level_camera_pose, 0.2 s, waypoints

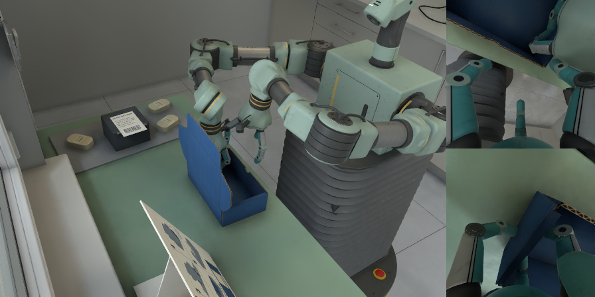R -10 828 920, 0 100 0, 41 0 -91, 7, tips 0 -14 131, 8 8 130, -6 8 131. L 99 745 938, -14 99 5, -99 -14 5, 107, tips 0 62 146, 53 -31 147, -53 -31 146. Base. Camera 839, 2 63 78, 100 -4 0
R497707480500600500541500409007t500500500i500500500m500500500 L525686484486599505401486505107t500500500i500500500m500500500 B500500500

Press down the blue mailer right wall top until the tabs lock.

R497707480500600500541500409000t500505498i498496498m502494497 L524690486486599504401486500107
